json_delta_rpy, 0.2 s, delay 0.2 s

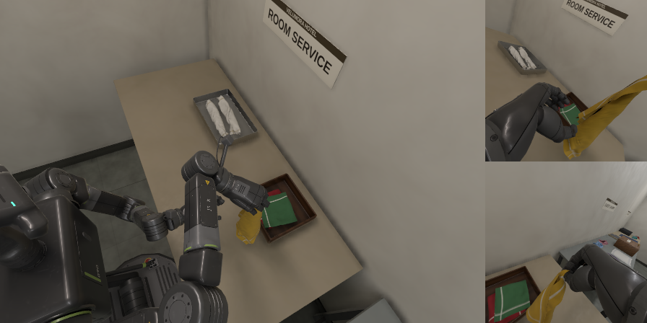R 563 -70 1212, 43 0 -91, 53 -81 25, 0, tips 9 51 120, 17 55 125, 3 55 126, -12 49 122, -27 52 110. L 468 12 1043, 80 -49 -35, -53 -85 -3, 45, tips 15 -17 124, 21 -77 126, 4 -77 126, -13 -77 122, -27 -79 109. Base. Camera 325 -314 1875, 31 47 -82, 89 -45 8

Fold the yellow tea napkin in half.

{"right": {"position": {"x": 0.7, "y": 0.4, "z": 0.3}}}
